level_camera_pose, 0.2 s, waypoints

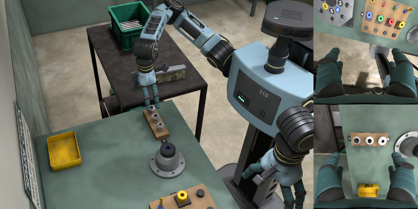R -42 852 923, 0 100 0, 39 0 -92, 112, tips 19 -66 131, 19 66 131, -19 66 131, -19 -66 131. L 272 683 407, 0 100 0, -57 0 82, 112, tips 19 66 131, 19 -66 131, -19 -66 131, -19 66 131. Base. Camera 1025, 0 70 72, 100 0 0
R489713481500600500539500408112t500500500i500500500m500500500r500500500 L568671352500600500443500582112t500500500i500500500m500500500r500500500 B500500500

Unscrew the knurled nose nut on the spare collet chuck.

R489713480t500506500i500494500m500494500r500506500 L567671353500600500445500584112t500494500i500506500m500506500r500494500
